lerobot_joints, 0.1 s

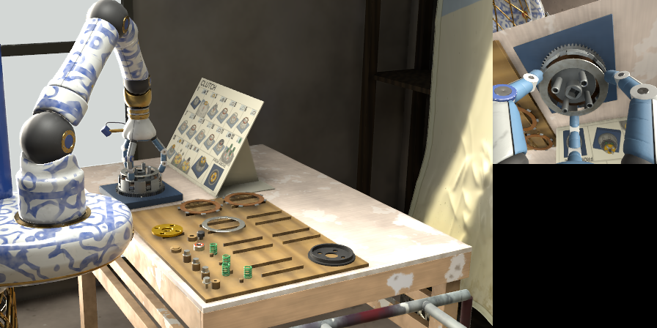R joints -55 44 15 90 -14 48 13, 280 471 82, 0 0 -100, 47 88 0, 101, tips 0 -61 147, 50 28 146, -50 28 147. Torso joints 531. Base. Camera 144 -1590 708, 20 94 -29, 98 -21 1
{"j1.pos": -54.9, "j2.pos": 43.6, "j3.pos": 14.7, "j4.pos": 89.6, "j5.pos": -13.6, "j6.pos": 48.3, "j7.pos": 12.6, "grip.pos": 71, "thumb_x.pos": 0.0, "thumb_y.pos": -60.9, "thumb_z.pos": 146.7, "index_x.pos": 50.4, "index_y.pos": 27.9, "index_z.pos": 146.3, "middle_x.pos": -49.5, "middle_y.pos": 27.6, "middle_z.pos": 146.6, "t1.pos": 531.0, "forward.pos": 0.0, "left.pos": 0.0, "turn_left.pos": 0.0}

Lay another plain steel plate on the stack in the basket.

{"j1.pos": -54.9, "j2.pos": 43.8, "j3.pos": 14.6, "j4.pos": 89.7, "j5.pos": -13.7, "j6.pos": 48.0, "j7.pos": 12.7, "grip.pos": 61, "thumb_x.pos": 0.0, "thumb_y.pos": -57.2, "thumb_z.pos": 146.8, "index_x.pos": 45.2, "index_y.pos": 24.7, "index_z.pos": 146.4, "middle_x.pos": -44.3, "middle_y.pos": 24.4, "middle_z.pos": 146.7, "t1.pos": 531.0, "forward.pos": -0.1, "left.pos": 0.0, "turn_left.pos": 0.0}
